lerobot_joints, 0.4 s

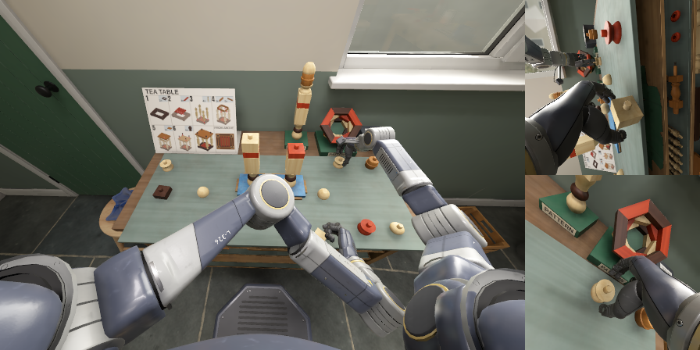R joints 42 63 -66 52 51 -53 6, 678 -345 62, 0 0 -100, 100 1 0, 64, tips 15 7 124, 24 86 125, 6 86 125, -10 40 66, -21 39 60. L joints -49 74 -109 68 37 -106 67, 306 -183 66, 48 59 -64, -78 63 0, 67, tips 15 -5 124, 24 -88 126, 6 -88 125, -10 -40 66, -21 -39 60. Torso joints 561. Base. Camera 109 -1 636, 62 2 -78, 3 -100 0
{"right_j1.pos": 41.7, "right_j2.pos": 62.8, "right_j3.pos": -66.0, "right_j4.pos": 52.5, "right_j5.pos": 50.7, "right_j6.pos": -53.4, "right_j7.pos": 5.5, "right_grip.pos": 67, "right_thumb_x.pos": 15.0, "right_thumb_y.pos": 7.0, "right_thumb_z.pos": 124.3, "right_index_x.pos": 23.6, "right_index_y.pos": 86.1, "right_index_z.pos": 125.5, "right_middle_x.pos": 6.5, "right_middle_y.pos": 86.1, "right_middle_z.pos": 125.3, "right_ring_x.pos": -9.6, "right_ring_y.pos": 39.9, "right_ring_z.pos": 65.9, "right_little_x.pos": -21.1, "right_little_y.pos": 38.9, "right_little_z.pos": 59.7, "left_j1.pos": -49.4, "left_j2.pos": 74.2, "left_j3.pos": -108.7, "left_j4.pos": 67.6, "left_j5.pos": 36.5, "left_j6.pos": -106.4, "left_j7.pos": 67.4, "left_grip.pos": 70, "left_thumb_x.pos": 15.0, "left_thumb_y.pos": -5.4, "left_thumb_z.pos": 124.0, "left_index_x.pos": 23.6, "left_index_y.pos": -87.6, "left_index_z.pos": 125.7, "left_middle_x.pos": 6.1, "left_middle_y.pos": -87.9, "left_middle_z.pos": 125.2, "left_ring_x.pos": -9.7, "left_ring_y.pos": -40.3, "left_ring_z.pos": 65.8, "left_little_x.pos": -21.0, "left_little_y.pos": -39.3, "left_little_z.pos": 59.8, "t1.pos": 561.1, "forward.pos": 0.0, "left.pos": 0.0, "turn_left.pos": 0.0}

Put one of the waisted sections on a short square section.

{"right_j1.pos": 41.2, "right_j2.pos": 61.6, "right_j3.pos": -66.1, "right_j4.pos": 51.1, "right_j5.pos": 50.3, "right_j6.pos": -51.7, "right_j7.pos": 4.8, "right_grip.pos": 67, "right_thumb_x.pos": 15.1, "right_thumb_y.pos": 6.7, "right_thumb_z.pos": 124.3, "right_index_x.pos": 23.5, "right_index_y.pos": 85.9, "right_index_z.pos": 125.5, "right_middle_x.pos": 6.8, "right_middle_y.pos": 86.0, "right_middle_z.pos": 125.3, "right_ring_x.pos": -9.6, "right_ring_y.pos": 40.0, "right_ring_z.pos": 65.9, "right_little_x.pos": -20.9, "right_little_y.pos": 38.8, "right_little_z.pos": 59.7, "left_j1.pos": -50.5, "left_j2.pos": 72.4, "left_j3.pos": -110.7, "left_j4.pos": 65.0, "left_j5.pos": 36.6, "left_j6.pos": -103.9, "left_j7.pos": 69.0, "left_grip.pos": 70, "left_thumb_x.pos": 15.0, "left_thumb_y.pos": -5.5, "left_thumb_z.pos": 124.0, "left_index_x.pos": 23.5, "left_index_y.pos": -87.3, "left_index_z.pos": 125.5, "left_middle_x.pos": 6.1, "left_middle_y.pos": -88.3, "left_middle_z.pos": 125.1, "left_ring_x.pos": -9.8, "left_ring_y.pos": -40.3, "left_ring_z.pos": 65.8, "left_little_x.pos": -21.5, "left_little_y.pos": -39.4, "left_little_z.pos": 59.1, "t1.pos": 561.1, "forward.pos": 0.0, "left.pos": 0.0, "turn_left.pos": 0.0}
